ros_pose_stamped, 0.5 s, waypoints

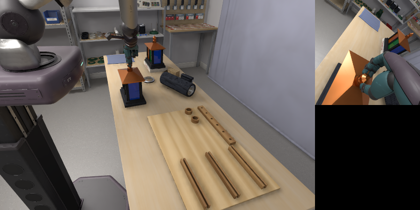R 286 448 222, 0 0 -100, -11 99 0, 19, tips 15 28 124, 23 63 125, 5 63 125, -10 41 57, -22 41 51. Base. Camera 367 -487 578, 7 82 -56, 100 -8 1
pose: {position: {x: 0.2859, y: 0.4481, z: 0.2216}, orientation: {x: -0.054, y: 0.999, z: -0.002, w: 0.000}}
gripper: {position: 0.0195}
thumb: {thumb_x: 0.0146, thumb_y: 0.0283, thumb_z: 0.1241}
index: {index_x: 0.0231, index_y: 0.0631, index_z: 0.1252}
middle: {middle_x: 0.0051, middle_y: 0.0625, middle_z: 0.1250}
ring: {ring_x: -0.0097, ring_y: 0.0415, ring_z: 0.0567}
little: {little_x: -0.0217, little_y: 0.0410, little_z: 0.0512}
base: {forward: 0.0000, left: 0.0000, turn_left: 0.000}

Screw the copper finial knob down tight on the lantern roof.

pose: {position: {x: 0.2852, y: 0.4483, z: 0.2222}, orientation: {x: 0.231, y: 0.973, z: -0.002, w: 0.003}}
gripper: {position: 0.0048}
thumb: {thumb_x: 0.0198, thumb_y: 0.0621, thumb_z: 0.1091}
index: {index_x: 0.0210, index_y: 0.0465, index_z: 0.1187}
middle: {middle_x: 0.0054, middle_y: 0.0447, middle_z: 0.1162}
ring: {ring_x: -0.0107, ring_y: 0.0424, ring_z: 0.0557}
little: {little_x: -0.0213, little_y: 0.0410, little_z: 0.0512}
base: {forward: -0.0001, left: 0.0000, turn_left: 0.000}
